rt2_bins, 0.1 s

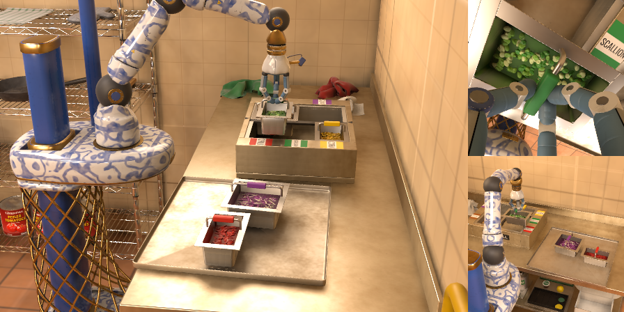R 557 89 226, -1 0 -100, 0 -100 0, 8, tips 0 -19 147, 7 6 143, -7 6 143. Base. Camera 677 -1725 814, -13 91 -40, 99 14 -1

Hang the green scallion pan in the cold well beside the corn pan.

0 143 134 128 128 128 128 255 128 128 128 128 128 128 128 128 128 128 128 128
